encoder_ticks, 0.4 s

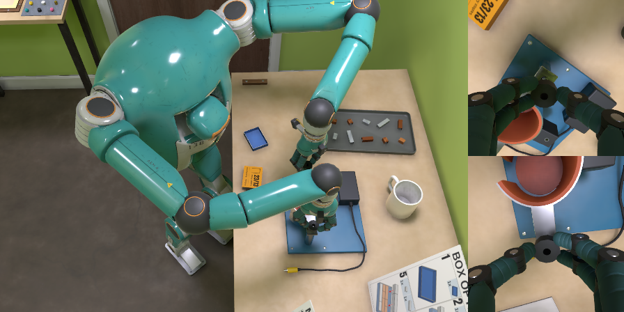R joints 94 22 -68 70 -98 91 -156, 516 30 134, 0 0 -100, 75 66 1, 19, tips 0 -19 145, 12 16 146, -12 19 147. L joints 103 65 -92 122 -86 72 154, 386 162 140, -1 0 -100, 21 98 0, 19, tips 0 19 145, 12 -16 146, -12 -19 147. Torso joints 468. Base. Camera 742 -474 1262, -39 38 -84, 71 70 -2
3117,2304,1272,2841,934,3086,272,19,0,-19,145,12,16,146,-12,19,147,3215,2788,997,3433,1069,2869,3804,19,0,19,145,12,-16,146,-12,-19,147,468,0,0,2048

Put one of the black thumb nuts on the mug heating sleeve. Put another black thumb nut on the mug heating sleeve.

3116,2305,1269,2841,936,3083,208,5,0,-6,141,12,7,144,-12,7,143,3205,2788,993,3439,1050,2857,3877,4,0,8,141,12,-10,144,-12,-7,142,468,0,0,2048
